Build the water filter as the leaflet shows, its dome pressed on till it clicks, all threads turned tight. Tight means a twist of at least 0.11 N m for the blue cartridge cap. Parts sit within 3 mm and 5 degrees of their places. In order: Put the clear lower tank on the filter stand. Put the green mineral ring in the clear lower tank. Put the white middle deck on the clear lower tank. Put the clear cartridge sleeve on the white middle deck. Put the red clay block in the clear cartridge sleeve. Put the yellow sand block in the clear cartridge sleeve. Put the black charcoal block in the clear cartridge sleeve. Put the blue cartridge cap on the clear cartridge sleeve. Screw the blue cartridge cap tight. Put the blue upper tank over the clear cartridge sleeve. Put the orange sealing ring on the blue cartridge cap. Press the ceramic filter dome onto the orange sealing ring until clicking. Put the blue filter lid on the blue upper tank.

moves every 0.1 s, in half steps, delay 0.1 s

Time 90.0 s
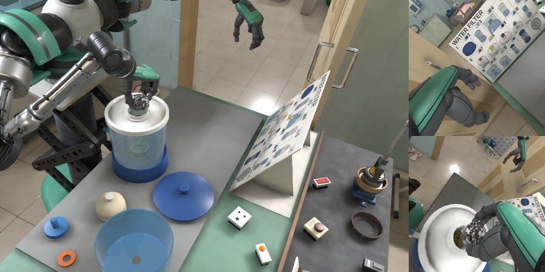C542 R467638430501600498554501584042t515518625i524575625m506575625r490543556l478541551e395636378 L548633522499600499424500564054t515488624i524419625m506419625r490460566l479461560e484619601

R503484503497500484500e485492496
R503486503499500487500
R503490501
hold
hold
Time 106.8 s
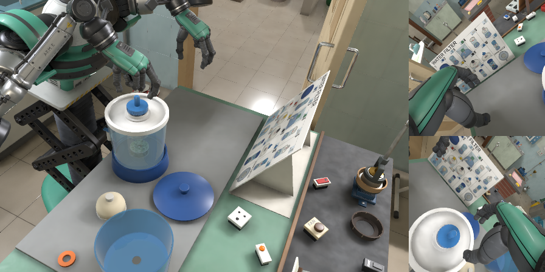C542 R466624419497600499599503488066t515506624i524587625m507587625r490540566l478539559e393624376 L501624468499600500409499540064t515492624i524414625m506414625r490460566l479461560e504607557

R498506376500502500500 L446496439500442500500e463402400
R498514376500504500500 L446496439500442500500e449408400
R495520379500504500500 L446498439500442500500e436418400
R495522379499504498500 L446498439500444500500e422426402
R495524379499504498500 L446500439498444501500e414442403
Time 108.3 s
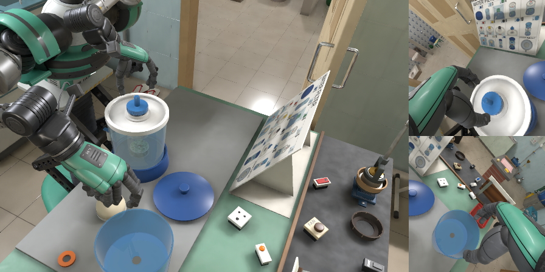C542 R466635348496600500599504483066t515506624i524587625m507587625r490540566l478539559e374623377 L466625430498600500418499442064t515492624i524414625m506414625r490460566l479461560e463576497

L499520503499500498500
L500538504
L499550503e520524495
L498554501e523532492
L498550501e518528492
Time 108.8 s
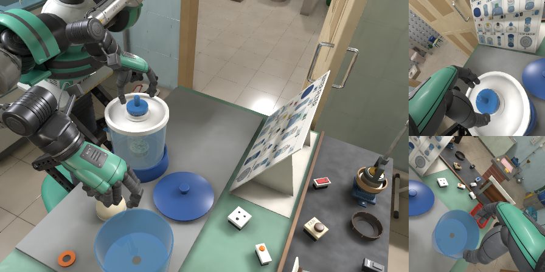C542 R466635348496600500599504483066t515506624i524587625m507587625r490540566l478539559e374623376 L466634430499600500419499442064t515492624i524414625m506414625r490460566l479461560e466579497

L500538500e516526492
L500520500e511518495
hold
hold
hold
L500500500t500496500i500504500m500504500
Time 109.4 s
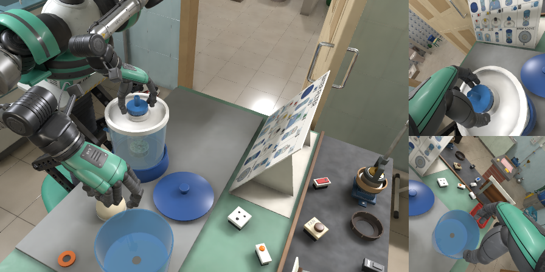C542 R466635348496600500599504483066t515506624i524587625m507587625r490540566l478539559e374623376 L466641430499600500419499442064t515492624i524414625m506414625r490460566l479461560e469585496

Lt500492500i500503500m500503500r500500499l500500499
Lt500498500i500501500m500502500r500499500
L498500501t500496500i500503500m500503500
L498502501t501489499i499506500m500506499r500500498l501500498
Lt501478497i499511499m500511498r500500497l501500497
Lt502472494i499513498m500513497
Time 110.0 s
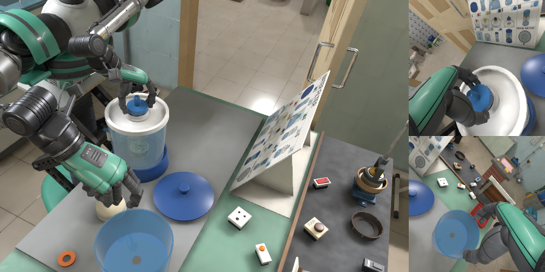C542 R466635347496600500599504483066t515506624i524587625m507587625r490540566l478539559e374623376 L466641430499600500419499442053t515487624i524419626m506419625r490459565l479461559e469585496

L501504502i499513498r500500497l500500498
L501506502t502471494i499516498m500515497r500500497l500500498
L503510501l501499498
Lt502471493r500500497l501499498
Li499514498l500499498
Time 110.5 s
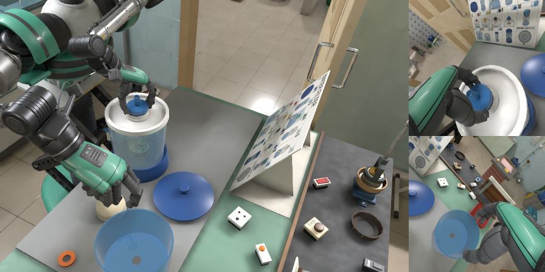C542 R466635348496600500599504483066t515506624i524587625m507587625r490540566l478539559e374623376 L466642430499600500419499442049t515485624i524421625m506421625r490460560l479460554e469585496

L502510499501524502500
L502510499501566502500r500499498l500500498
L502510499500596500500
L500510500500606500500
L500510500501606502500i498514498r499499499l500499499
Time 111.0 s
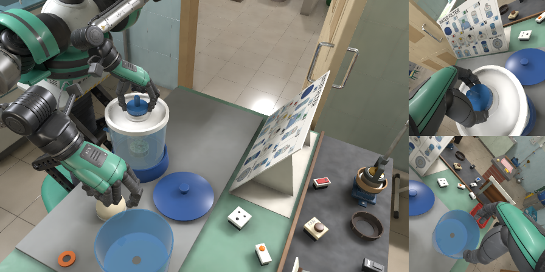C542 R465635348496600500599504483066t515506624i524587625m507587625r490540566l478539559e374623376 L466642430499600500401499489049t515485624i524421625m506421625r491459557l479459552e475582502

L500510500501606502500
L500510500501608502500
L498510501501608502500r500499499
L498510501500606500500
L498510501500606500500
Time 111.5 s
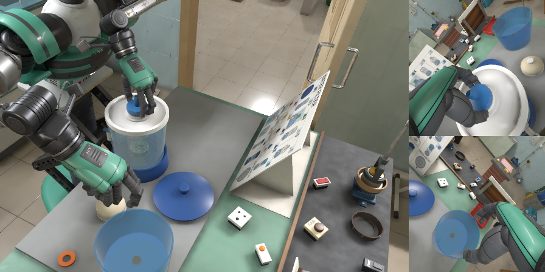C542 R466635348496600500599504483066t515506624i524587625m507587625r490540566l478539559e374623376 L466642430499600500436499577049t515485624i524421625m506421625r490458556l478458551e492586522

L498512501501606502500
L498512501499606503500
L500512500499606503500
L500512500500604500500
L499512498500604500500
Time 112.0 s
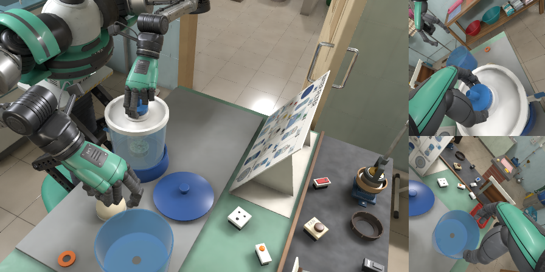C542 R466635348496600500599504483066t515506624i524587625m507587625r490540566l478539559e374623376 L467642430500600500528500596049t515485624i524421625m506421625r490457556l478458551e502603532

L500512500501606502500
R500500500502500499500 L500512500503608501500
L500512500502606499500
L498512501500606500500
L498510501502606499500
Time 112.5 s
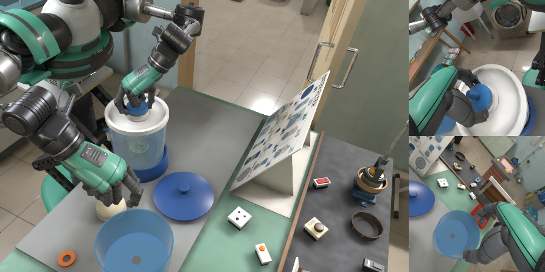C542 R466635348497600501599503483066t515506624i524587625m507587625r490540566l478539559e374623377 L467642430499600499595501531049t515485624i524421625m506421625r490457556l478458551e497616516

L500510500502606499500
L500510500502598499500
L498510501502580499500
R500500500 L498510501502552499500
L501510502502524499500
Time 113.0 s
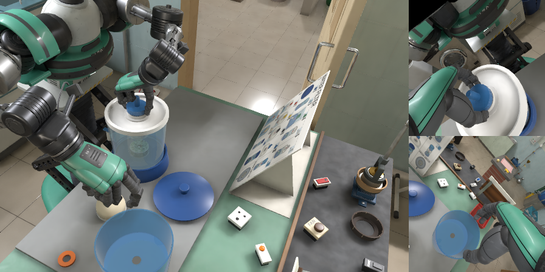C542 R466635348497600501599503483066t515506624i524587625m507587625r490540566l478539559e374623376 L466642430499600500586501449049t515486624i524421625m506422625r490457556l478458551e481611495

hold
hold
hold
L500502500t504473495i499512499m500511498e496478500
L500496500t503480497i499509499m500508499e494472501
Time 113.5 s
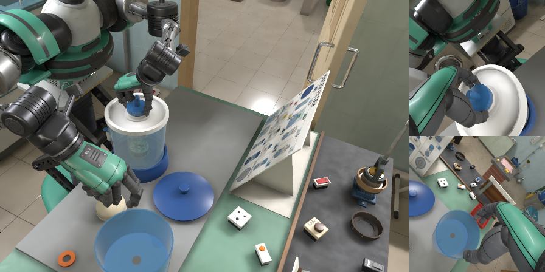C542 R466635348497600501599503483066t515506624i524587625m507587625r490540566l478539559e374623377 L466642430499600500583501444049t515486624i524421625m506422625r490457556l478458551e478607493

L501496502t501493500i500503500m500503500e498486501
L501496502t499501500i500500499m500500499
Lt499501500i500499500m500499500
Lt499501500i500499500m500499500
Lt500502500i500498500m500498500
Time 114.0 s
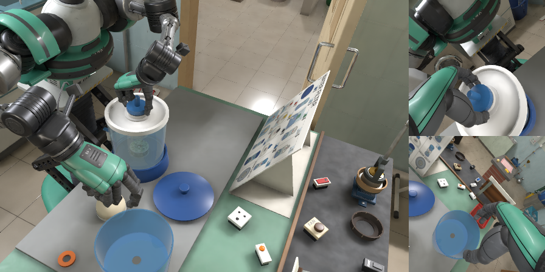C542 R466635348497600501599503483066t515506624i524587625m507587625r490540566l478539559e374623377 L466641430499600500583501444054t515488624i524419625m506419625r490457556l478458551e477603494

Lt500506500i500495500m500495500r500501501l500501501
Li500494500m500493500r500503503
L500500500i500496500m500496500r500502506l500502505
Lt500501500
Lr500500503
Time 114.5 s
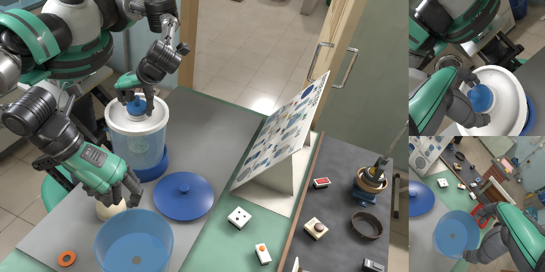C542 R466635348497600501599503483066t515506624i524587625m507587625r490540566l478539559e374623377 L466641430499600500583501444066t515494624i524413625m506413625r490460560l478460554e477603494

Lr500500502l501501503e496486502
Lr500500502e495480503
L501500502r500500502l501501502e494476501
Lr500500502l500500502e493476503
L500498500500468500500r500500502
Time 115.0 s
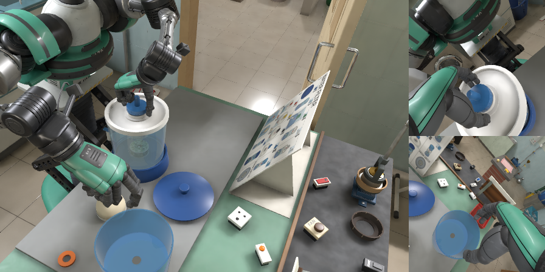C542 R466635348497600501599503483066t515506624i524587625m507587625r490540566l478539559e374623376 L466641430499600500583501444066t515494624i524413625m506413625r490460564l479462558e476599494

L499494498500426500500e564510558
L501496502500400500500e590530586
L503496501498392501500e586526595
L502494499497392499500
L498498501498392501500
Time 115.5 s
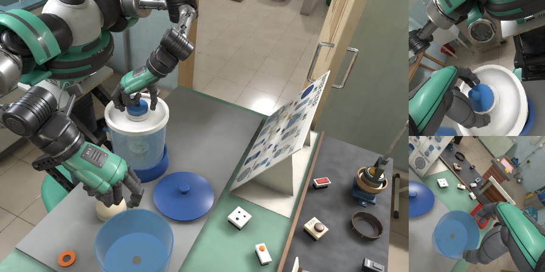C542 R466635348497600501599503483066t515506624i524587625m507587625r490540566l478539559e374623377 L466640429500600501599500516066t515494624i524413625m506413625r490460566l478461559e491601509

Re500500500 L498496501498392501500e528452595
L498498501498392501500
L500498500497394499500e479404565
L498498501497396499500
L498498501498398501500e412366519
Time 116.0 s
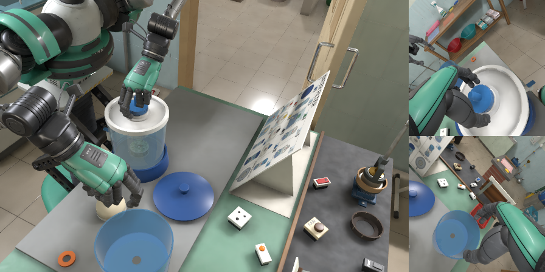C542 R466635348497600501599503483066t515506624i524587625m507587625r490540566l478539559e374623377 L466640429500600501540499592066t515494624i524413625m506413625r490460566l478461559e495586531

L496500500498402501500
L498500501499402498500
L501500502499400498500e349416459
L503500501499398498500e393460455
L502500499499394498500e447496447
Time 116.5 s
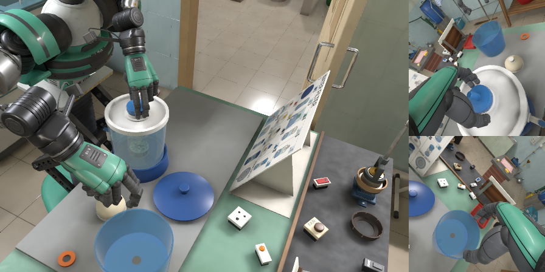C542 R465635348497600501599503483066t515506624i524587625m507587625r490540566l478539559e374623376 L466641429499600500450499587066t515494624i524413625m506413625r490460566l478461559e463555528

L501498497499394498500e488520440
L499500498500394500500e512540431
L497500499500410500500e521546435
L496500500502450499500
hold
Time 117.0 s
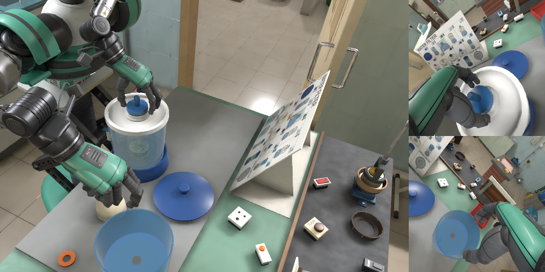C542 R466635348497600501599503483066t515506624i524587625m507587625r490540566l478539559e374623377 L466641429500600499401500515066t515494624i524413625m506413625r490460566l478461559e459560513

L496500502500498500500
hold
hold
hold
Lt500499500i500502500m500502500
L501500502t500495500i500505500m500505500
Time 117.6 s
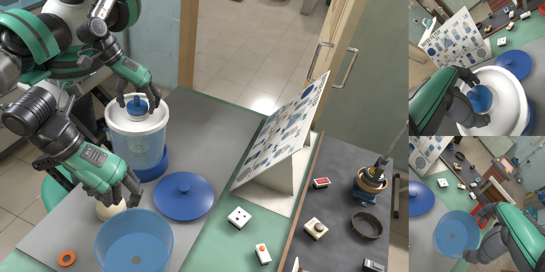C542 R466635348497600501599503483066t515506624i524587625m507587625r490540566l478539559e374623377 L465641429500600499401500513066t515494624i524413625m506413625r490460566l478461559e459562511

Lt500494500i500507500m500506500
L503500501t500489500i500510500m500510500
Lt500491500i500505500m500505500
L501500502t500499500i500501500m500501500
L499504503t501487498i499505499m500505498r500500498l501499499
L500508500t502476496i499511499m500510497r500500497l501499497
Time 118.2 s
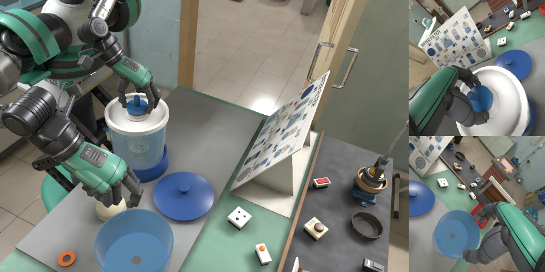C542 R466635348497600501599503483066t515506624i524587625m507587625r490540566l478539559e374623377 L466641430500600499401500513053t515488625i524421625m506420626r490460566l478461559e459562511

L500510500t502471494i498514498m500513497
L501510502r500500497l501500497
Lt503470494i498515498m500515497r500500497
L500510500l500500498
L500512500501502502500r500500497l500500498
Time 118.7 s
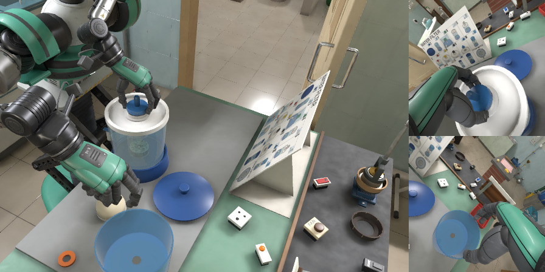C542 R465635348497600501599503483066t515506624i524587625m507587625r490540566l478539559e374623377 L466642430500600499401500513050t515486624i524421625m506421625r490460561l479461555e459562511

L501512502501536502500
L501512502503578501500r500499497l500499498
L500512500503600501500
L498512501501606502500
L499512503501606502500t501470494m500514497r499499499l500499499
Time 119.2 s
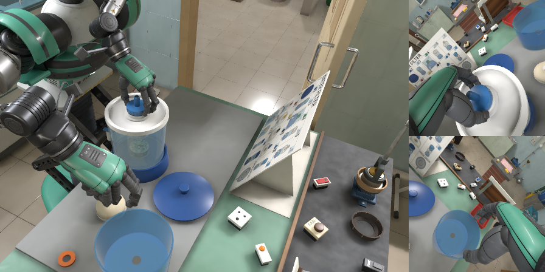C542 R465635348497600501599503483066t515506624i524587625m507587625r490540566l478539559e374623377 L466642429500600500417500556050t516487624i524422625m506422625r490459558l479460553e469562520

L498514501500606500500
L498514501500606500500
L501514502500606500500r500499499l500499499
L503514501501606502500
L503514501501606502500
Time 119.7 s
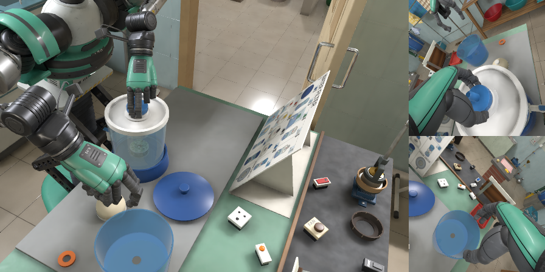C542 R465635348497600501599503483066t515506624i524587625m507587625r490540566l478539559e374623377 L466642429500600500500500600050t515487624i524422625m506421625r490458557l478458551e493581533

L503514501500606500500
L502514499500606500500
L502514499503606501500
L502514499503606501500
L504512498502606499500
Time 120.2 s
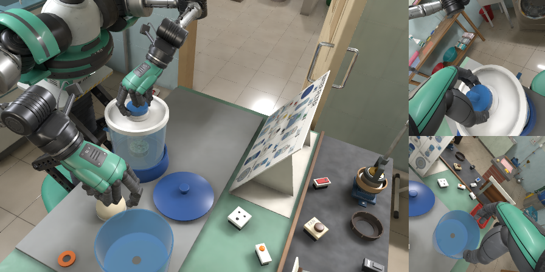C542 R465635348497600501599503483066t515506624i524587625m507587625r490540566l478539559e374623377 L466642430500600499583501555050t515487624i524422625m506421625r490458556l478458551e499606522

L502512499502606499500
L502512499502604499500
L501510497502596499500
L501510497501582497500
L502510499501550497500
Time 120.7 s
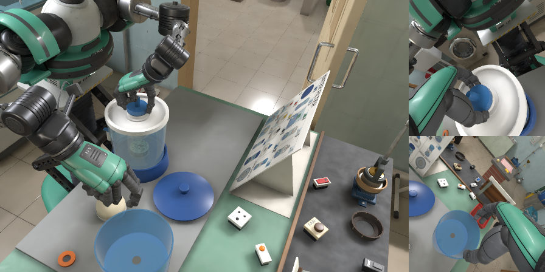C542 R466635348497600501599503483066t515506624i524587625m507587625r490540566l478539559e374623377 L466642430499600499593501464050t515487624i524422625m506421625r490458556l478458551e484610498

hold
L502510499502504499500
hold
hold
L501504497t500471494i499514498m500513497r500499500e496480502
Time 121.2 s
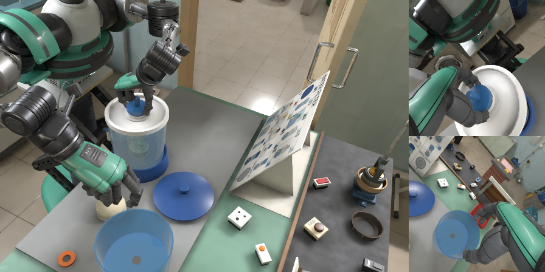C542 R466635348497600501599503483066t515506624i524587625m507587625r490540566l478539559e374623377 L466642430499600500583501444050t515487624i524422625m506421625r490458556l478458551e478607494

L501498497t500479496i499510498m500510498e494474501
L502498499t500493500i500504500m500504500
L500498500t501501500i499500500m500500499r500501500
Lt501501500i499499500m500499500
Lt501501500i499498500m500498500
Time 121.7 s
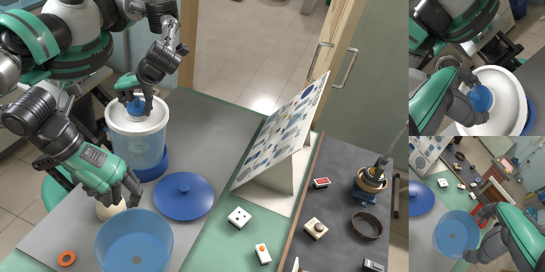C542 R466635348497600501599503483066t515506624i524587625m507587625r490540566l478539559e374623376 L466642430499600500583501444053t515489625i524421626m506420625r490458556l478458551e478604494

Lt500502500i500498500m500498500
Lt500505500i500494500m500495500r500500501l500501501
Li500494500m500494500r500502503
Lt500503500m500496500r500501506l501502505
Lr500501504l501501503
L500500500500492500500r500500503l501501506
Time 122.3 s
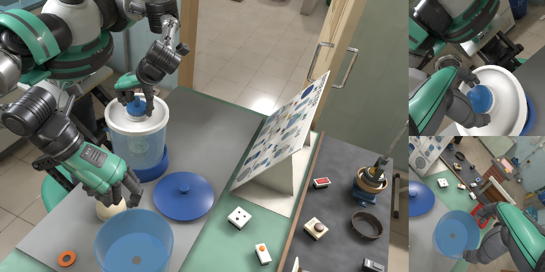C542 R466635348497600501599503483066t515506624i524587625m507587625r490540566l478539559e374623377 L466641430499600500583500444065t515494624i524414626m506413625r490460560l478460554e478604494

L499498498500456500500r500500502
L501496497500416500500t500499500r500500502l500501504e563494566
L504496500498396501500r500500502
L503498501498392501500r500500502e570486600
L498498501498392501500r500500502
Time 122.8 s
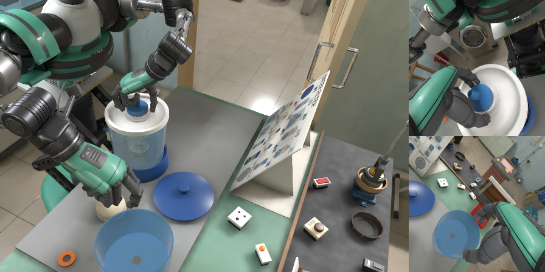C542 R466635348497600501599503483066t515506624i524587625m507587625r490540566l478539559e374623377 L467641429500600500600500503065t515493624i524413626m506413625r490460564l478461559e489603505

L498498501498392501500r500500502e539458599
L498500501498392501500
L500500500498392501500e497422574
L500498500498396501500
L498498501498398501500e436376534
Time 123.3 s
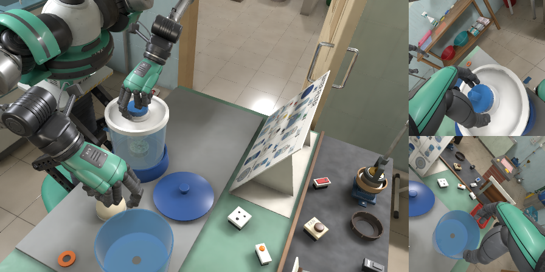C542 R466635348497600501599503483066t515506624i524587625m507587625r490540566l478539559e374623376 L467641429500600501551499586065t515493624i524413626m506413625r490460566l478461560e496590529

L496500502498400501500
L498498501499402498500
L500498500500400500500
L503500501500398500500e354428455
L503502501499396498500e403470452
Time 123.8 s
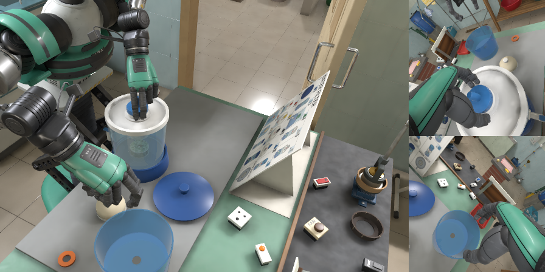C542 R466635348497600501599503483066t515506624i524587625m507587625r490540566l478539559e374623377 L466641429499600501461499592065t515493624i524413626m506413625r490460566l478461560e468558529

L500500500499394498500e458504447
L499500498499394498500e496526438
L499500498502394499500e517546428
L497500499502420499500e520542442
L496502500502462499500
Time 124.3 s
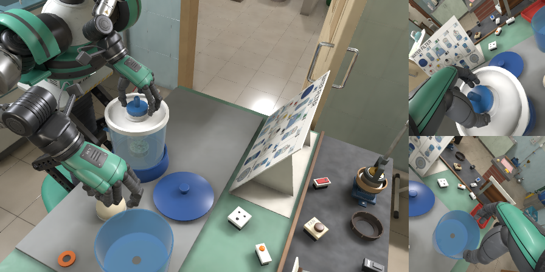C542 R466635348497600501599503483066t515506624i524587625m507587625r490540566l478539559e374623377 L466642429499600499402499521065t515493624i524413626m506413625r490460566l478461560e457559514

hold
L499500503501500502500
hold
hold
hold
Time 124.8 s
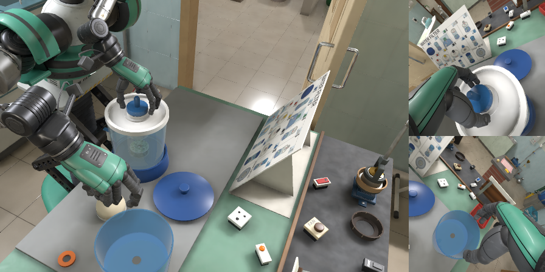C542 R466635348497600501599503483066t515506624i524587625m507587625r490540566l478539559e374623377 L466642429499600500401499512065t515493624i524413626m506413625r490460566l478461560e458562510

Lt500497500i500503500m500503500
L501498502t500495500i500504500m500505500
Lt500493500i500507500m500508500
Li500506500
L501500502t500493500i500503500m500503500r500500499l501500499
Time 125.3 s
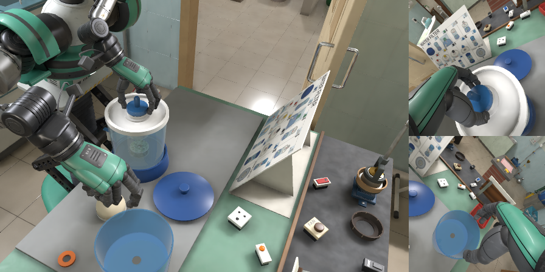C542 R466635348497600501599503483066t515506624i524587625m507587625r490540566l478539559e374623377 L466642429499600500401499513054t515488625i523419626m506419625r490460566l478461560e459562511

Lt501483498i499506500m500506499r500500497l501500498
L500506500t502472494i499511498m500511497l501500497
L501510502t502472494i499512498m500512497r500500497
L501512502t502470493i499515497m500515496r500500497l501500497
L503514501i499515498r500500497
Lr500500497l500500498
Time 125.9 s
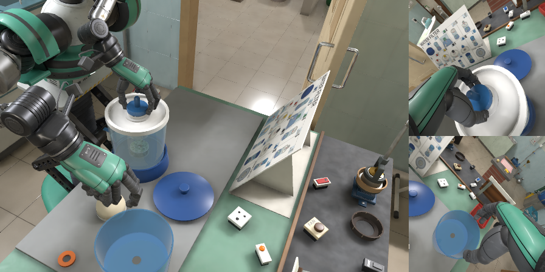C542 R465635348497600501599503483066t515506624i524587625m507587625r490540566l478539559e374623377 L466642429499600499401499513050t515486624i524421625m507421625r490460562l479461556e459562510

L501514502r500500497l500500498
L500516500500510500500
L500516500500548500500m499514497r500499498l500499498
L501518502503586501500
L501518502503602501500
